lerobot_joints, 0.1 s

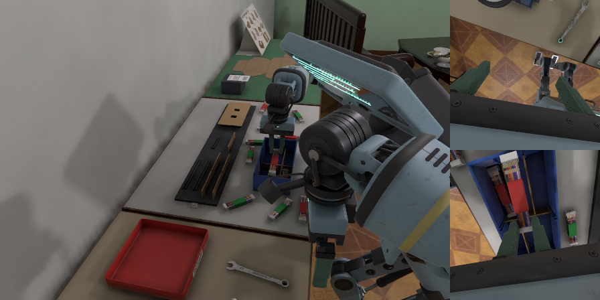R joints 136 62 -93 132 -80 93 -14, 391 -255 114, 0 -1 -100, 99 -10 0, 22. L joints 44 121 26 120 137 -102 39, 314 358 330, 0 0 -100, 0 -100 0, 110. Torso joints 312. Base. Camera 387 749 781, 15 -82 -55, -99 -16 -4
{"right_j1.pos": 136.2, "right_j2.pos": 61.9, "right_j3.pos": -93.0, "right_j4.pos": 131.8, "right_j5.pos": -79.7, "right_j6.pos": 92.6, "right_j7.pos": -14.2, "right_grip.pos": 20, "left_j1.pos": 43.9, "left_j2.pos": 121.5, "left_j3.pos": 26.0, "left_j4.pos": 119.5, "left_j5.pos": 136.5, "left_j6.pos": -102.1, "left_j7.pos": 39.4, "left_grip.pos": 100, "t1.pos": 312.0, "forward.pos": 0.0, "left.pos": 0.0, "turn_left.pos": 0.0}

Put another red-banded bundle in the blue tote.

{"right_j1.pos": 131.8, "right_j2.pos": 62.3, "right_j3.pos": -95.0, "right_j4.pos": 132.9, "right_j5.pos": -85.2, "right_j6.pos": 89.6, "right_j7.pos": -14.3, "right_grip.pos": 18, "left_j1.pos": 43.9, "left_j2.pos": 121.5, "left_j3.pos": 26.0, "left_j4.pos": 119.5, "left_j5.pos": 136.5, "left_j6.pos": -102.2, "left_j7.pos": 39.4, "left_grip.pos": 100, "t1.pos": 312.0, "forward.pos": 0.0, "left.pos": -0.2, "turn_left.pos": 0.0}
